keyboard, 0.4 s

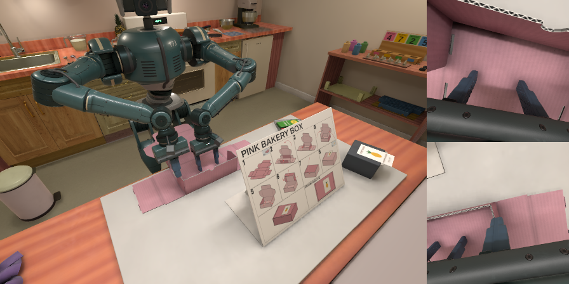R -133 529 503, 15 97 -21, -86 2 -52, 0. L -29 597 615, 11 98 -19, -85 0 -52, 70. Base. Camera 1426, -1 61 79, 100 1 0

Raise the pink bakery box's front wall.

R> a3 f3 w4
